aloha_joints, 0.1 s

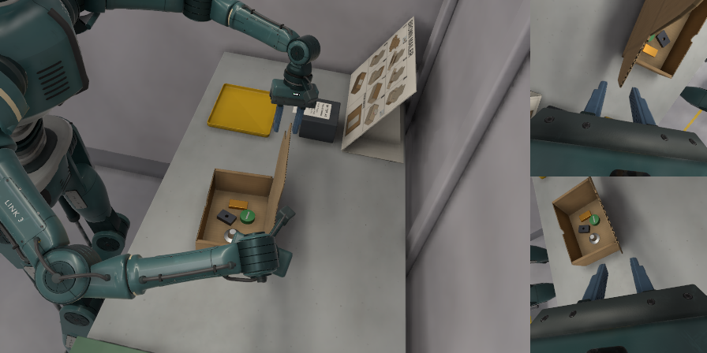R joints 51 36 -36 67 84 -89 -60, 564 -232 192, 4 58 -82, 97 -22 -11, 38. L joints 81 24 -85 55 95 -84 -51, 590 160 200, -8 -21 -98, -98 -16 11, 38. Torso joints 493. Base. Camera 552 -803 1016, 0 69 -72, 99 9 8
[1.411, 0.419, -1.478, 0.952, 1.657, -1.474, -0.888, 0.35, 0.894, 0.625, -0.629, 1.170, 1.461, -1.557, -1.043, 0.35, 0.493, 0.000, 0.000, 0.000]

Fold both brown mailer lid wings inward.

[1.424, 0.380, -1.462, 0.908, 1.665, -1.517, -1.056, 0.35, 0.987, 0.545, -0.664, 1.034, 1.469, -1.637, -1.182, 0.35, 0.493, 0.000, 0.000, 0.000]
